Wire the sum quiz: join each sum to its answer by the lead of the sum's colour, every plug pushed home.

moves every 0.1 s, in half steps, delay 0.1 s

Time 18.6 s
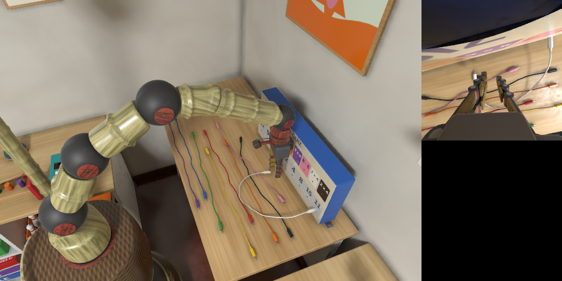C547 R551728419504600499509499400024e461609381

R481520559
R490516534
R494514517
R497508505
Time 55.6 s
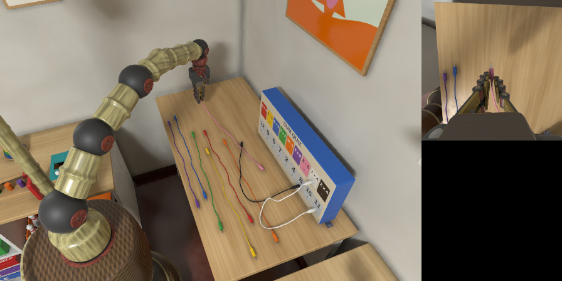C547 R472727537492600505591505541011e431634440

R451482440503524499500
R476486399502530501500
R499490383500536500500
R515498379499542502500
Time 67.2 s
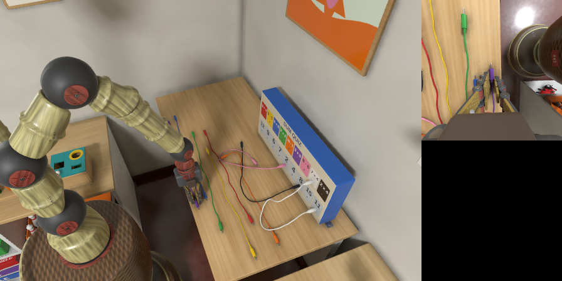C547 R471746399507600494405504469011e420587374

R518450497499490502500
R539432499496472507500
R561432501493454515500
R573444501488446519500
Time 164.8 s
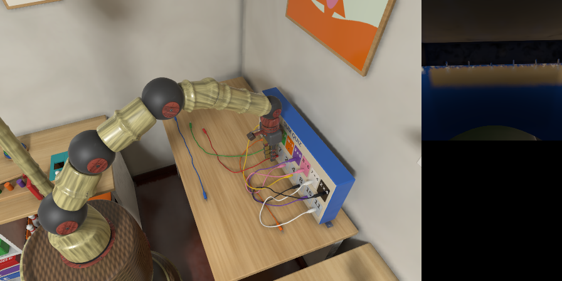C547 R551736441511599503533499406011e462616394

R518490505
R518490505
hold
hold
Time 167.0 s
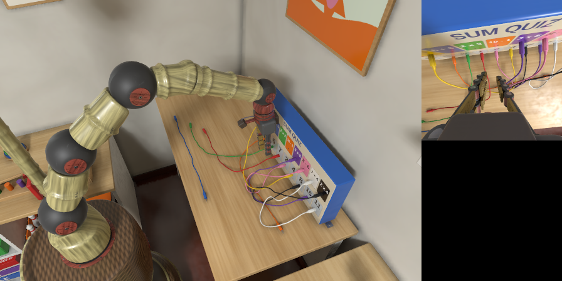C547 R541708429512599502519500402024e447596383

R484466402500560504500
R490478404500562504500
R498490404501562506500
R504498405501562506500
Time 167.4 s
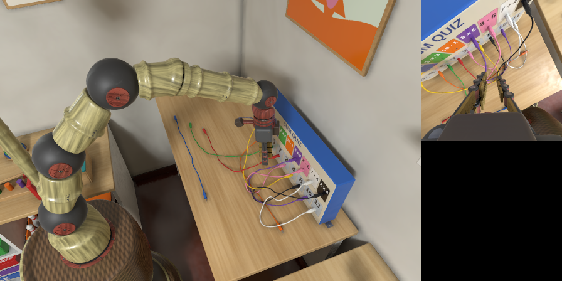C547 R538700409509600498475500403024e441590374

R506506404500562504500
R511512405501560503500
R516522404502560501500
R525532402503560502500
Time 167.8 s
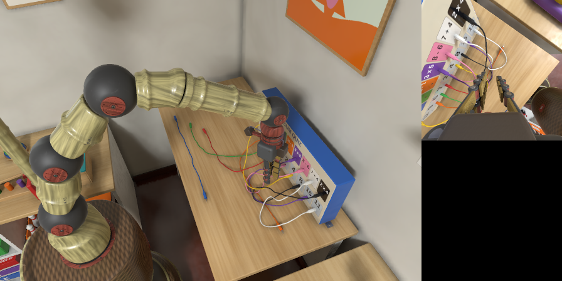C547 R540702389504600496435500424024e443589366

R532548402503558502500
R539564406502554501500
R535582427500538500500
R528586452500520500500
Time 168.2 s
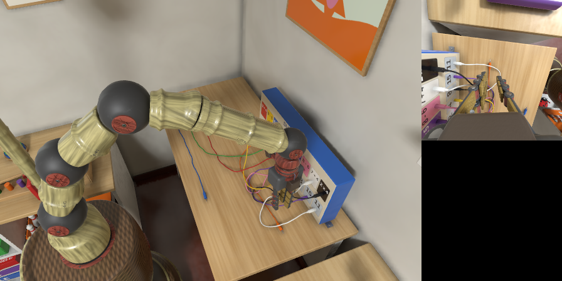C547 R547712368501600498409500458024e452595358

R515578476
R507558493
R499538502
R498522503
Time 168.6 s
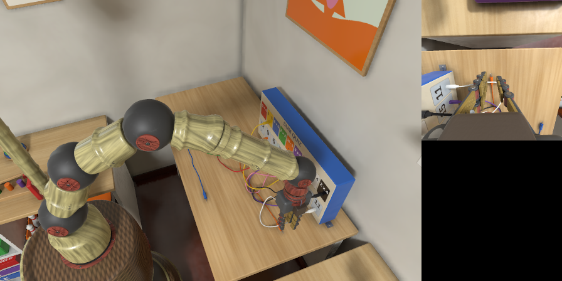C547 R551729361500600498406499467024e461604356

R498512503498500499500
hold
R498498503
hold
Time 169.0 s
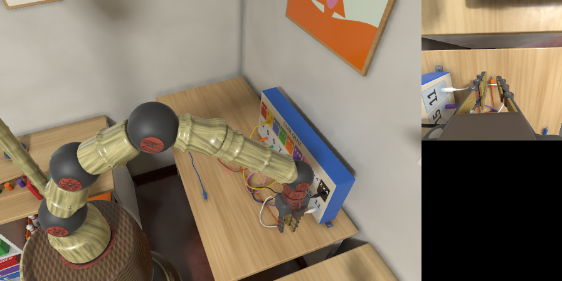C547 R551733361501600497406500467024e462606356

hold
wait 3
R496496502
hold
hold
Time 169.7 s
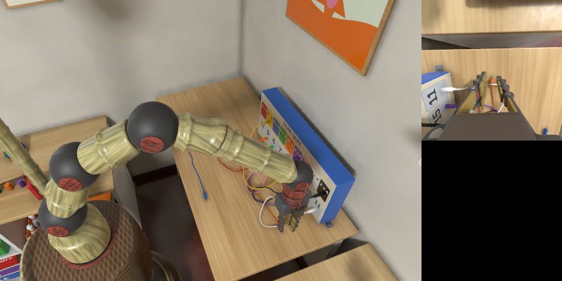C547 R551733362501600497406500467024e462605357

hold
R501522498501498498500
R501546498
R493558515502498501500
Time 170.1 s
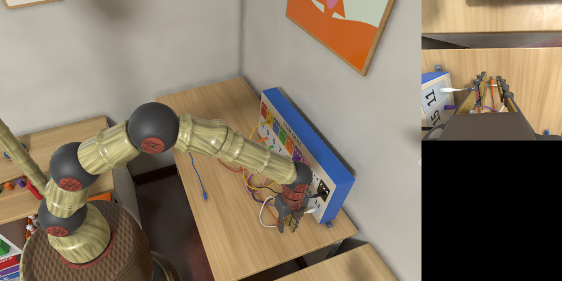C547 R551736362501600498406500466024e463606357

R486548536
R480530549
R480508549
R486496534
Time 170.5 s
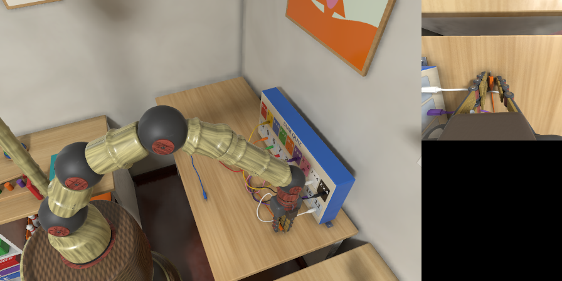C547 R549746369501600498406500465024e466611360

R490498515500500500476
R496502502
R497504501
hold
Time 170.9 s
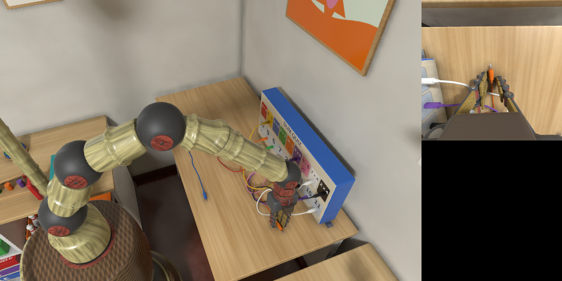C547 R548746372501600498406500465023e465610362

hold
Re512496503
hold
hold
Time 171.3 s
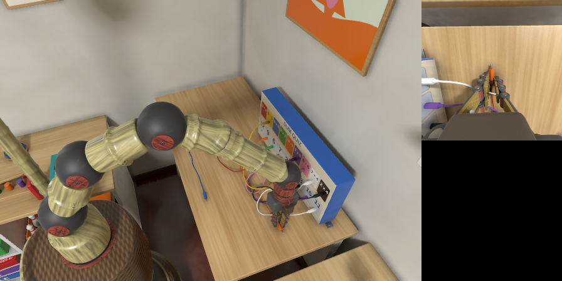C547 R548746372501600498406500465011e466610362

hold
R494478480
R486458458
R456444446
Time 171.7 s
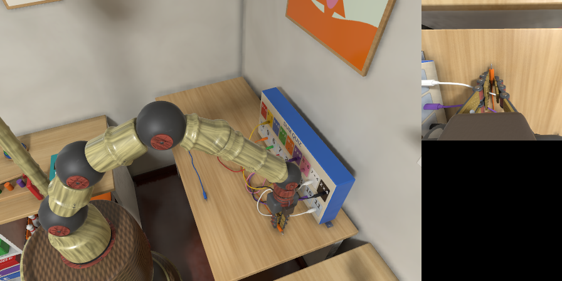C547 R547744370501600498406500465011e465609361

R420450447
R392466464
R377482488499496502500
R374488512499482502500
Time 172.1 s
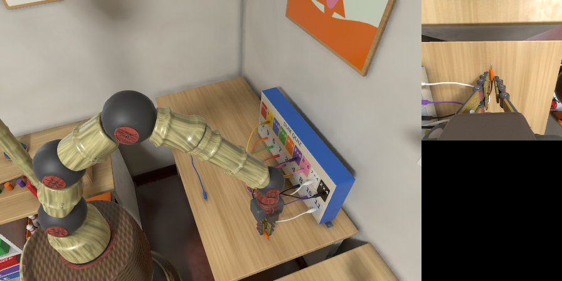C547 R529736360502600498406501465011e452597356

R376486530499464502500
R384478547499452502500
R396468562499446502500
R416460579499442502500
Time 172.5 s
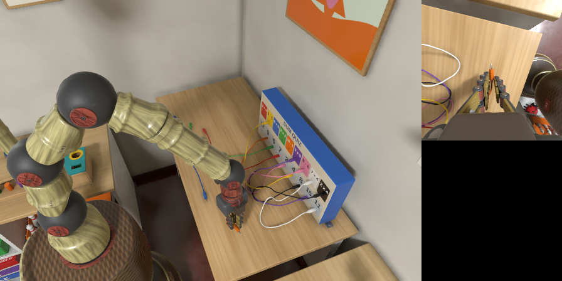C547 R504732367503600498419501441011e434586357

R440454590501440503500
R472448596501440503500
R500446597501440503500
R529446597501438503500
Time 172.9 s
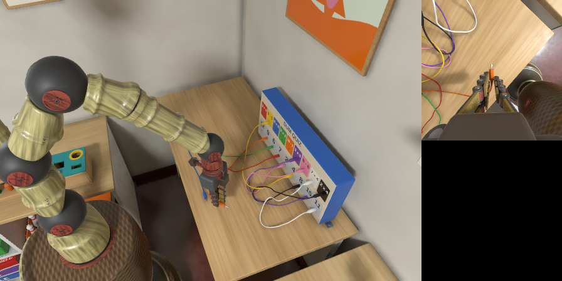C547 R494723386503600498451500413011e421580362

R550448593502438501500
R568452586502440501500
R583454579502440501500
R595460570502444501500
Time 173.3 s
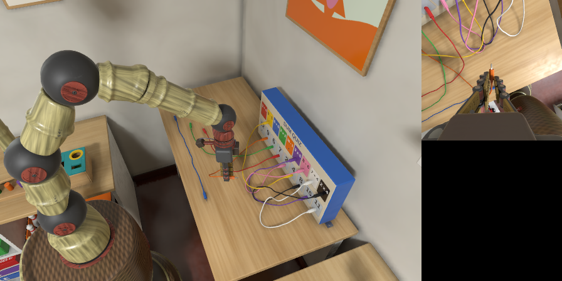C547 R505713405502600499494499400011e424581369

R604466564501450498500
R609476556501460498500
R611484549501472498500
R607496540502486497500
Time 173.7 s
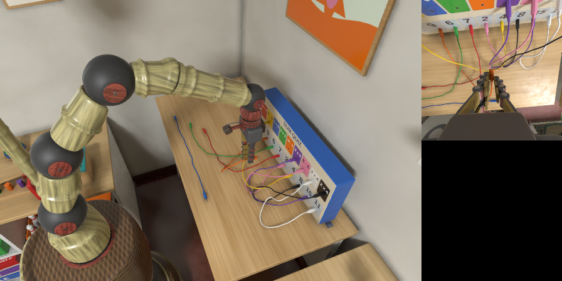C547 R528707419501600500528499404011e439589377

R600504533502496497500
R579510522
R557514515
R534510510
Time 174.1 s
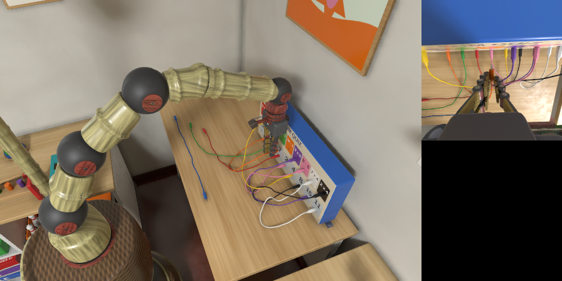C547 R547709426501600500532500405011e455602383

R520504506
R511500502
hold
hold
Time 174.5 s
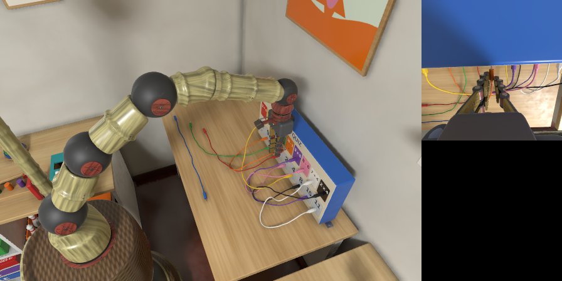C547 R552710427502600501532500405011e459606385

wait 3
R499498497
hold
hold
R499496497
hold
hold
R503496499500498500500
R506494502500496500500
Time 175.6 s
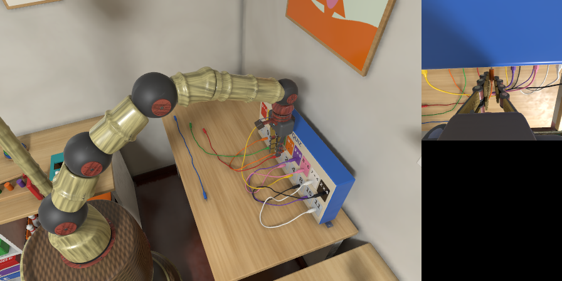C547 R552711427502600501531500405011e459606385

R508494503500496500500
R506496502
R507496500
R509494501
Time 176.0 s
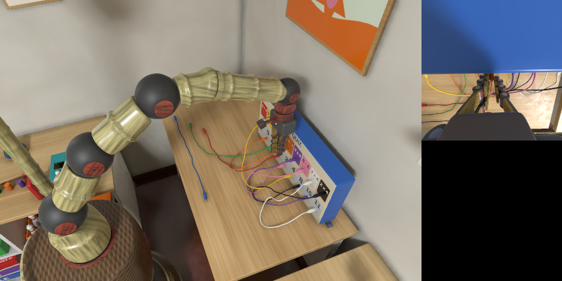C547 R554710428502600500534500406011e461608385

R511496502
R511496502
R509494501
hold
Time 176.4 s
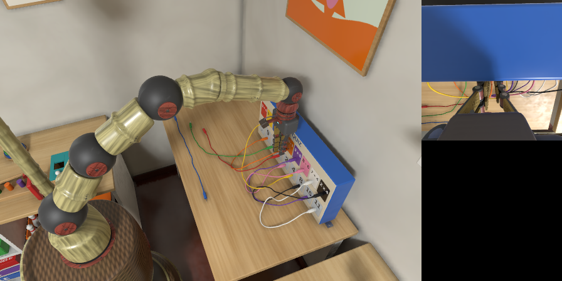C547 R556710429501600500534500406011e462610386

hold
hold
R503496499502500497500
R504496500
R507494500500500496500
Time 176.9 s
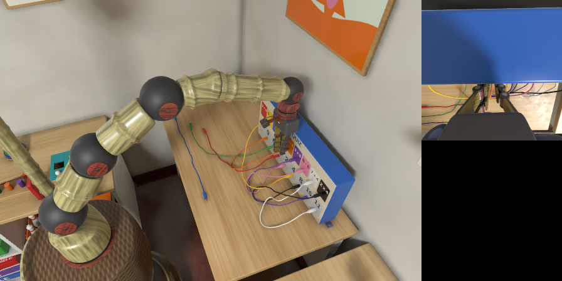C547 R556711429502600501534500406011e463610386

R511494502
R512492503
R512492503502500497500
R511492502
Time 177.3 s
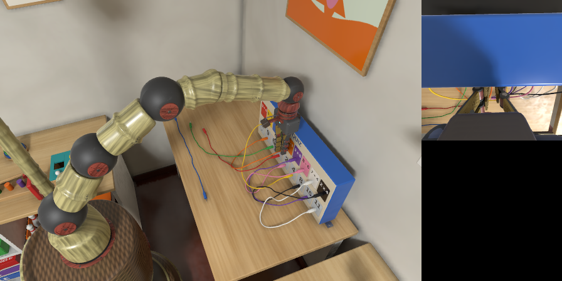C547 R557711429503600500534499406011e463611387

R511492502
hold
hold
R503494499501500498500
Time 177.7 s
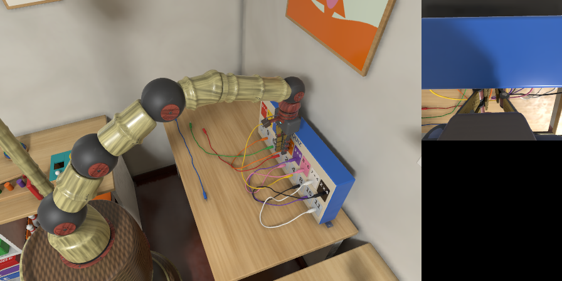C547 R558711429502600500534500406011e464612387

R497496498500500500513
R495498497
hold
hold
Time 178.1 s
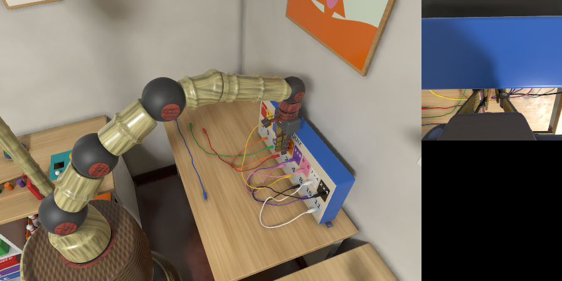C547 R558711429502600500534500406011e464611387

hold
hold
hold
hold
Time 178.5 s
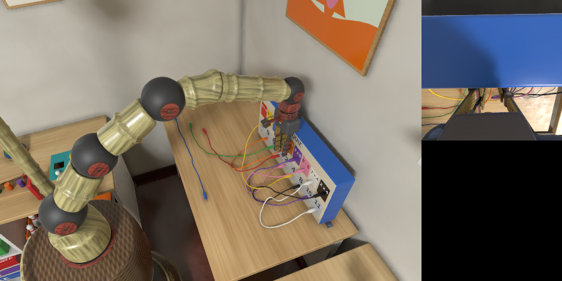C547 R557711429502600500534500406024e463611386

R497492498
R482472495500498500500
R462452497500494500500
R430448520500484500500
R408458548500474500500
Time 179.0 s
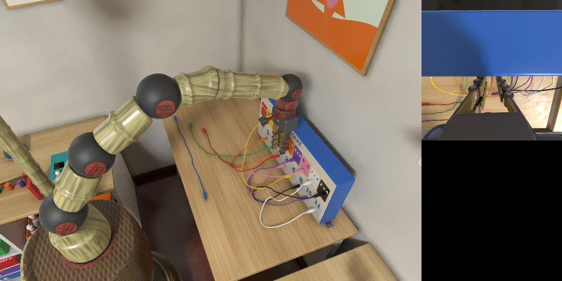C547 R554706429502600500536500407024e459606385

R399480569500466500500
R400498579500460500500
R402514580499456502500
R404518579499454502500
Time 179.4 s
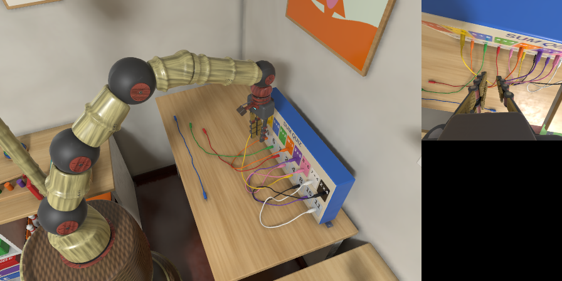C547 R533701442503600501557499418024e446597389

R406522580501454503500
R408524581502452501500
R408528581502450501500
R410530582502450501500
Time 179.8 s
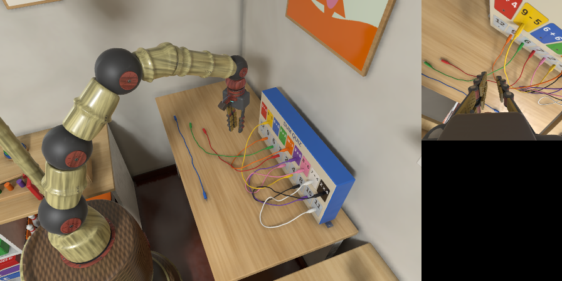C547 R513707460502600501581499442024e437595396

R411532581502452501500
R412536582502454501500
R412538582502454501500
R414538583502456501500
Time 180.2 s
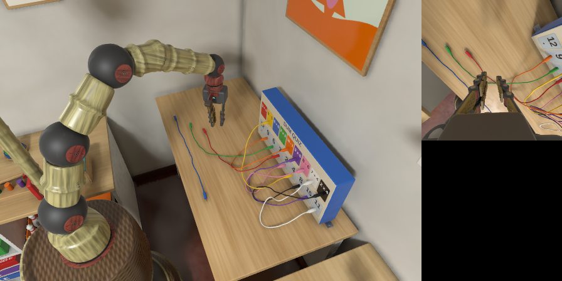C547 R494714477501600501597499475024e431597405

R413538580502462501500
R416540579502466501500
R422542574502474501500
R431540567502484501500
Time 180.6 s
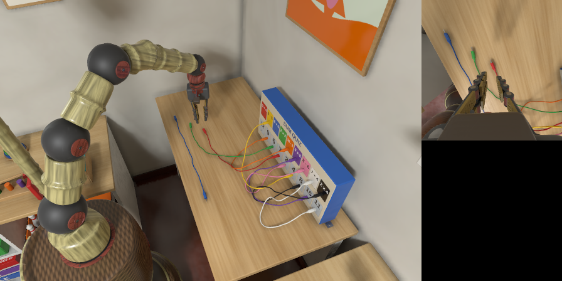C547 R475724495501600501600499504024e425603416

R445532553502492501500
R460524536
R475518520
R486512510
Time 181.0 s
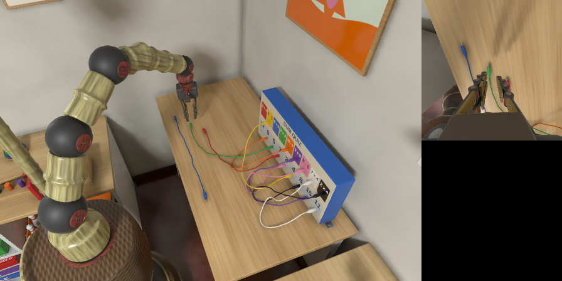C547 R463732507500600501599500512024e422609424

R495506504
hold
hold
hold
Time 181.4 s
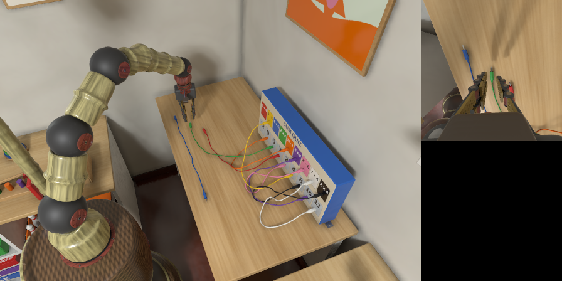C547 R461734509500600502599500512024e421610426

hold
hold
Re506500509
hold
hold
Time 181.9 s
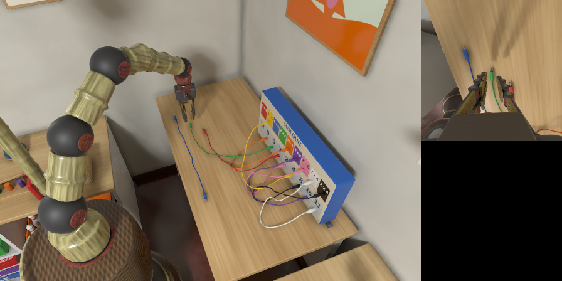C547 R461734509500600502599500512024e421610426

hold
R502514482
R503536469502498501500
R503550473
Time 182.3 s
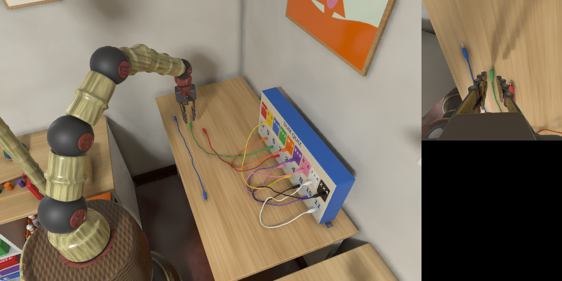C547 R462737507500600502599500512024e422610426

R501544487
R498530496
R498512499501500498476
R498502499
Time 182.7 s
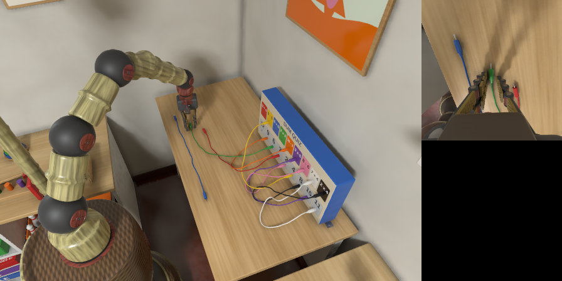C547 R462746505499600503599500513024e424613427

R498500496
hold
hold
hold
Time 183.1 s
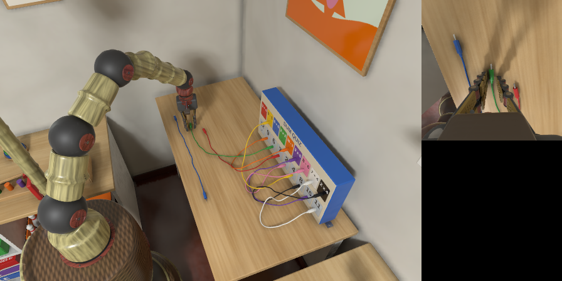C547 R462746505500600503599500513021e423613427

hold
hold
hold
hold
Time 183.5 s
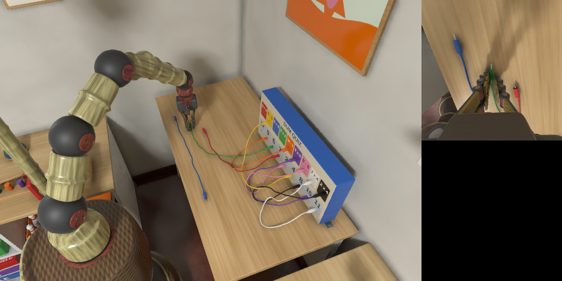C547 R462746505500600503599500513011e423613427

R509474487
R521450471500504500500
R534426446500518500500
R543424421500532500500
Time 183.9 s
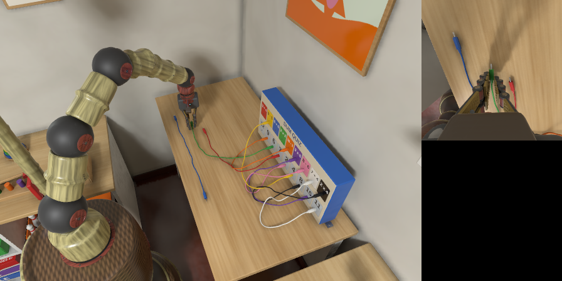C547 R465740501500600503599500510011e424610424

R550428406500540500500
R555436402499546502500
R558442402497552501500
R560446403497554501500
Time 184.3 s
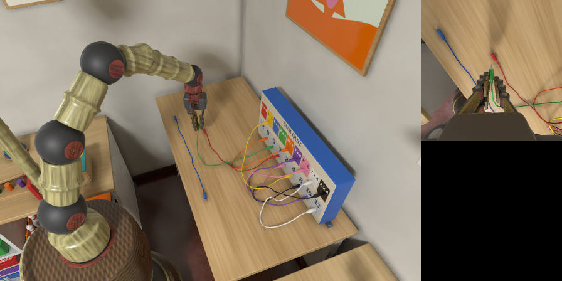C547 R476726482501600504598500479011e425598410

R564450403497556501500
R569452404497558501500
R575454405498558499500
R580456409498558499500
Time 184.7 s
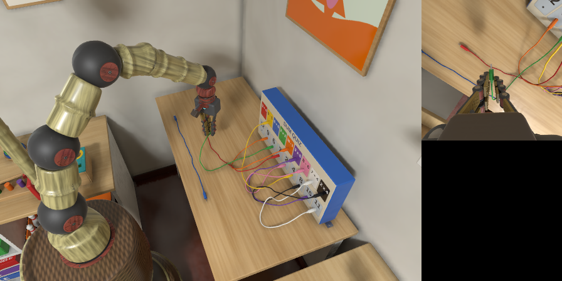C547 R490716462501600503581501442011e427591397

R584460413500556500500
R591462421500552500500
R599462430498548499500
R606462442498544499500
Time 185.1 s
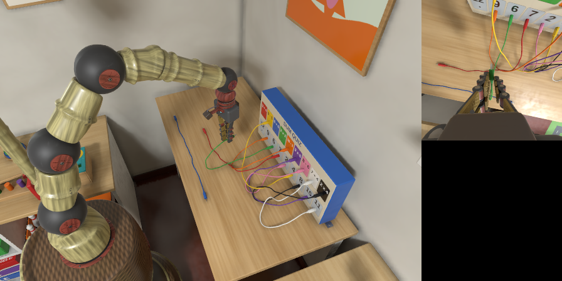C547 R509708444502600502552501415011e432589388

R611466460498534499500
R614472473498524499500
R607496492
R592520504
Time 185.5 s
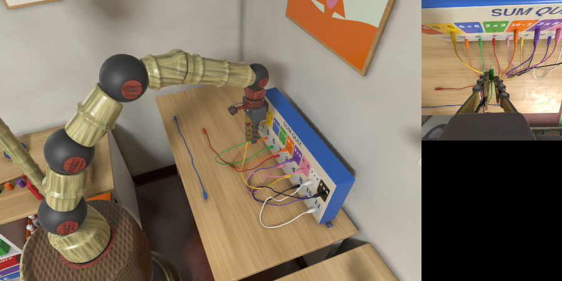C547 R533702437502600501531500405011e444594386

R565536510
R541534510502500497500
R525522506
R515508502501500498500
